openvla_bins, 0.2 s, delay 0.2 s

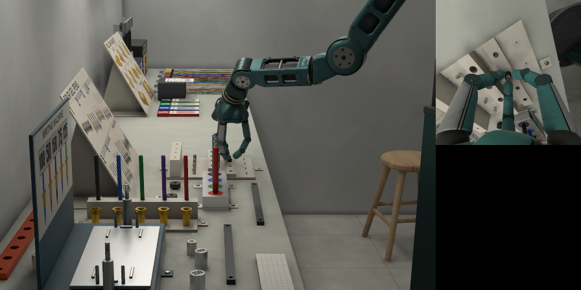R 32 23 1992, -1 97 25, 53 22 -82, 16, tips 0 -16 152, 14 8 152, -14 8 152. Base. Camera 564, 1 -97 -25

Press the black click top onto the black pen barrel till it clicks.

128 129 128 128 128 128 0 128 131 128 126 127 128 130 127 128 128 128 128
